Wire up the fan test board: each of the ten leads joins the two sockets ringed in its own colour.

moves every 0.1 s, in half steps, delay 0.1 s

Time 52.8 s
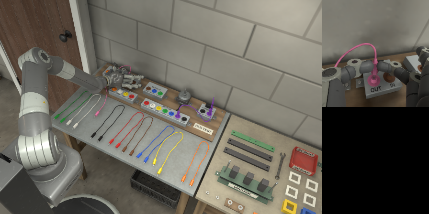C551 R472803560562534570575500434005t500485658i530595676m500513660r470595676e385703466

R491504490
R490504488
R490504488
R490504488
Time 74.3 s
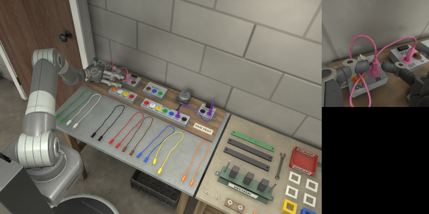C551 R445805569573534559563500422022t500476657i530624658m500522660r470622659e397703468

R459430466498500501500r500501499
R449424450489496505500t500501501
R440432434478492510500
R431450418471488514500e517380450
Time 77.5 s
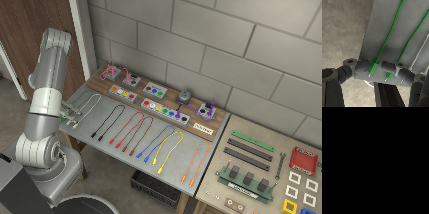C551 R377823489510599498597490480022t500477658i530624658m500522660r470624656e416673459

Rt500505500m500495500
hold
Rm500495500
Rt500504500m500495500
Rm500495500
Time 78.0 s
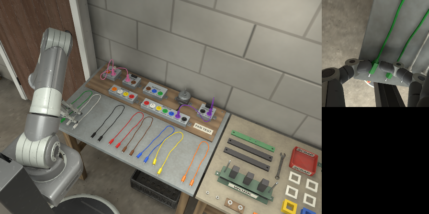C551 R377823489510599498597490480013t500481658i530624658m500517660r470624656e416673459

Rt500503500m500495500
Rt500500498m500497498r500500501
Rt500501498i500498501m500496497r500498502
Rt500503498i500497503m500494497r500495505
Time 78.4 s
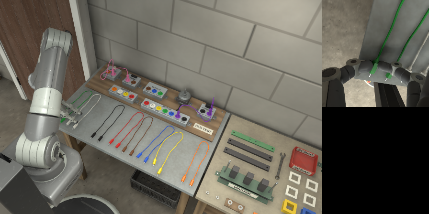C551 R377823489510599498597490480009t500482659i530624658m500514661r470625656e416672459

Ri500497503
Rt500504498i500499501r500497502
Rt500504498i500498502m500494497r500498502
Rt500505498i500497502m500493497r500497502
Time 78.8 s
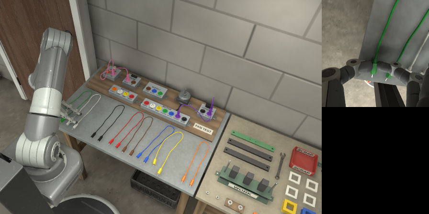C551 R377823489510599498597490480006t500483658i530619662m500513660r470619662e416673459

Ri500497502m500493496r500499501
Rt500505498i500497502m500492496r500498501
Rt500506497i500494504m500491495r500499501
R500498500i500493505m500490495r500497502
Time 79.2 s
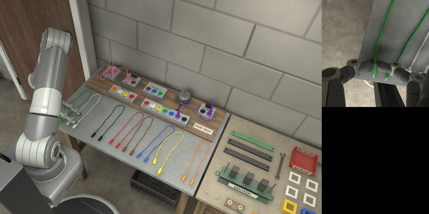C551 R377823489511599498597489480005t500484657i530615665m500512660r470616665e415673459

R500492500t500507497i500492505m500489494r500495504
R502484499i500493504m500488494
R502476499t500508496i500494503m500487493r500496503
R507462502i500494504m500486492
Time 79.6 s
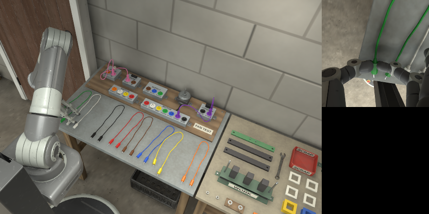C551 R377821489510599498597489480005t500484658i530607670m500513660r470612667e416671458

R516440506504500499500t500509495i500493504m500485491r500498501
R534422509507504496500
R556414515513506494500r500499501
R579418521518508491500i500497501r500496503
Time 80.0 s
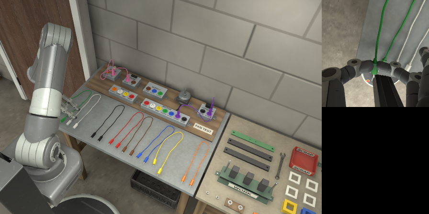C551 R381809491512599501597489479005t500484658i530599675m500512660r470609670e419661452

R595430527522510490500
R602444530524510489500i500497501r500498501
R611456531525510487500
R611468533525510487500
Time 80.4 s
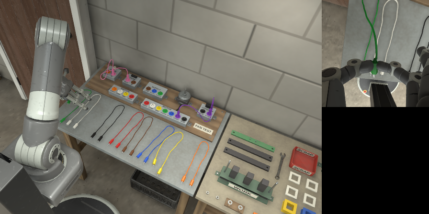C551 R401793496519597516594487470005t500484658i530596676m500512660r470605672e423646438

R609476532525512487500r500499501
R602482531528512488500r500497502
R593486528526510489500r500498501
R588490525523510487500r500501499
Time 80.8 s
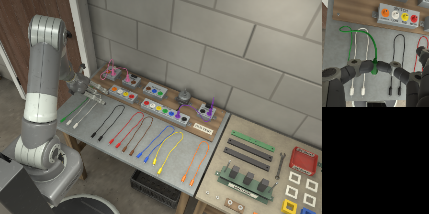C551 R425787504530590533590485459005t500484658i530595676m500512660r470605672e422641432

R589494527523510487500r500501499
R591496528526510489500r500498501
R598498531528510488500e545524519
R607500532529512486500e557532524
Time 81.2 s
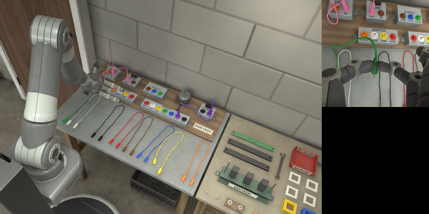C551 R445785510540580545585486450005t500484658i530595676m500512660r470604672e424642433

R614502536531512485500r500497501
R617504538531512485500
R617506538532512487500
R617508540530512487500r500496502
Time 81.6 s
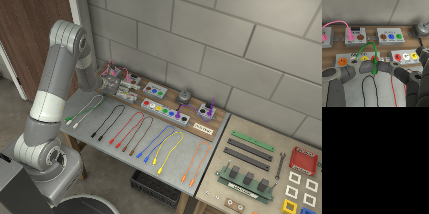C551 R470785517552565556579489440005t500484658i530595676m500512660r470600674e437650438

R617512540527510486500
R617518538527510486500
R617524538526510489500
R612532537522508490500
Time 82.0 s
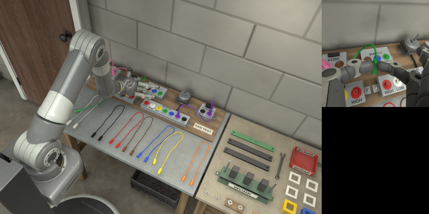C551 R496787525562547563573495432005t500484658i530595676m500512660r470597676e450663444

R602542536517506493500
R581550529513504494500
R553550520
R527542513
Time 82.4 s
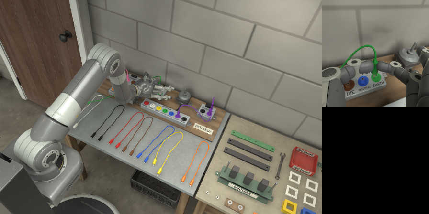C551 R518795533568535565569500428005t500484658i530595676m500512660r470597676e461681448

R508522506
hold
hold
hold
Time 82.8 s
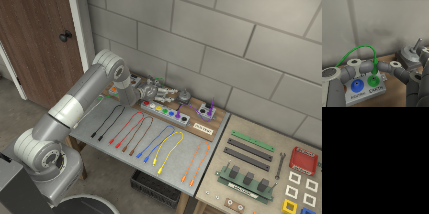C551 R522801534568534565569500428005t500484658i530595676m500512660r470597676e463687449

R501506502
R501512504
R501512502
R500508500
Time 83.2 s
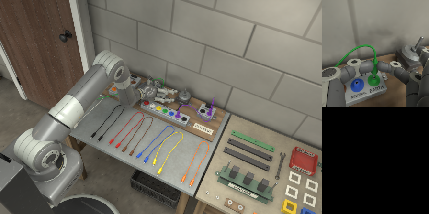C551 R522802535568534565569500428005t500484658i530595676m500512660r470597676e463689450

R500506500
R500506500
R497504497
R492504492
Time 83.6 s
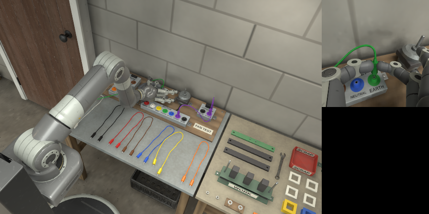C551 R522803535568534565569500428005t500484658i530595676m500512660r470597676e464690450

R489504491
R489504491
R489502491
R489502489
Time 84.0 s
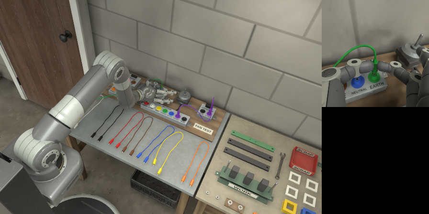C551 R521803534568534565569500428005t500484658i530595676m500513661r470597676e463689450

hold
Rt500509495m500484489r500498500
hold
hold
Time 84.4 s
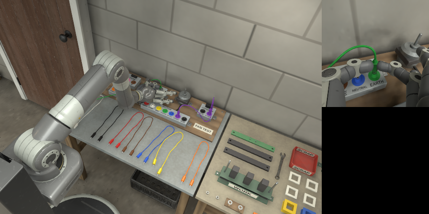C551 R520803533568533565569500428006t500484658i530595676m500513661r470595676e463689450

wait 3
R496506495t500514492i500502499m500477483r500502499
R495506495t500519488m500470476
R494508493i500501500m500469476r500501500
R494512493t500520487i500499500m500468475
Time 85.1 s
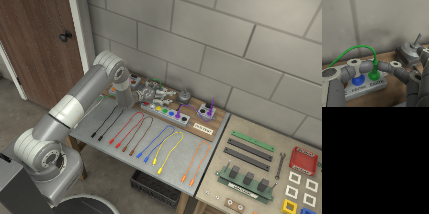C551 R520803533568533565569500428005t500484659i530596676m500513661r470596675e463689450

R494514493i500498501r500499501
R494516493
R494518493
R495516495
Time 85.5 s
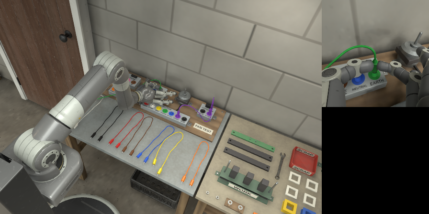C551 R520804532568533565569500428005t500484659i530595676m500513661r470596676e464690450

R494518493
R494520493
R494524493
R494526493
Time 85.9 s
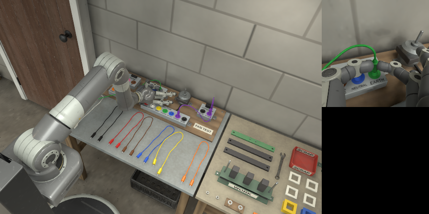C551 R520805533568533566569500428005t500484659i530595676m500513661r470595676e464691450

hold
R494516493
R494512493
R494508493
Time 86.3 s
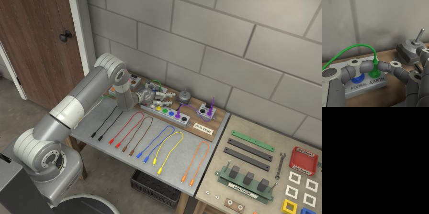C551 R520806533568533565569500428005t500484659i530595676m500513661r470595676e464692451

R494506493
hold
hold
R497504497t500510494m500482489
R498500499t500500501m500499500
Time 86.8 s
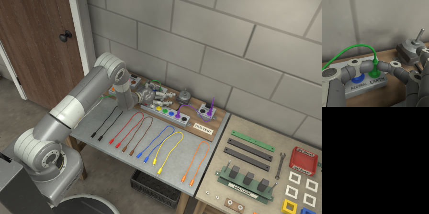C551 R520806533568533565569500428005t500484659i530595676m500513661r470595676e464692450

Rt500498500m500501500
Rt500497500m500503500
Rt500496499m500504499
R500498500t500495499i500509496m500506499r500508496
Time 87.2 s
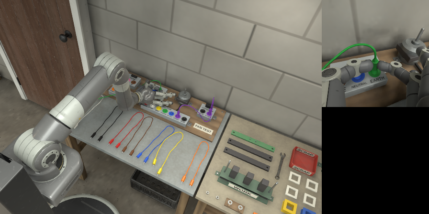C551 R519806532568534565569500428008t500483659i530595676m500514662r470595676e464691450

R494490493t500497499i500519490m500504499r500517491
R485478485i500519489r500519489
R474454474i500514490r500516489
R461432465500502500500i500510492r500512490
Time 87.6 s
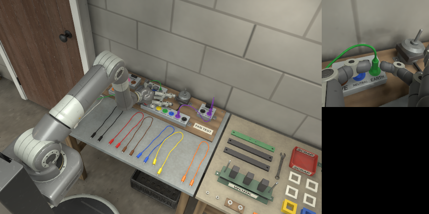C551 R518804531568534565569500428017t500479658i530611668m500519660r470610669e463688450

R440424465497506503500i500510492r500510492
R415428472493508506500i500508494r500507494
R393450480489510511500r500504497
R380474486485512515500
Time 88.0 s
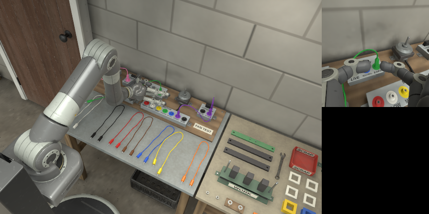C551 R505789524569537562567500426017t500479658i530623658m500519660r470623658e456670445

R373490492484514517500i500501499
R369498493483516519500
R372502495481516522500e438472503
R374504496480516524500e452480501
